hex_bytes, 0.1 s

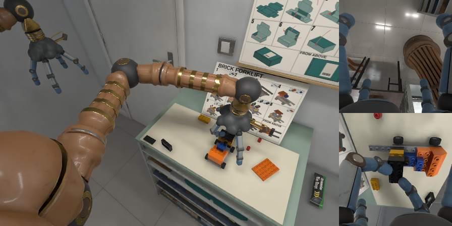R 202 628 462, -2 99 15, -99 0 -14, 25, tips 0 -22 163, 131 0 168, 0 23 163, -132 0 168. L -550 413 689, 0 100 0, 96 0 29, 195, tips 0 110 179, 110 0 179, 0 -110 179, -110 0 179. Base. Camera 748, -6 71 70, 100 9 0

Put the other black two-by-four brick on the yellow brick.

7F880081280481C801F31800800800800800800800800800800800800800800800800800800000800800800800800800800800800800800800800800800
